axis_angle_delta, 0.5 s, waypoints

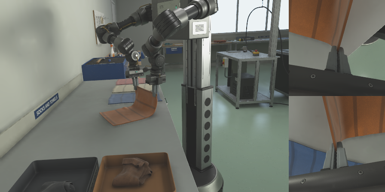R 338 -97 946, 1 14 -99, 100 -1 1, 3. L 343 118 946, 1 -13 -99, -100 1 -1, 3. Base. Camera 1126 1220 1321, -52 -81 -27, -83 55 -5

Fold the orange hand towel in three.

right position: 2.5 0.1 -1.1; rotation: -0.14 0.87 -0.48 8.3; gripper: 0.0
left position: 4.4 -0.2 -1.0; rotation: 0.15 0.87 -0.46 8.2; gripper: 0.0
base: 0.0 0.0 0.0
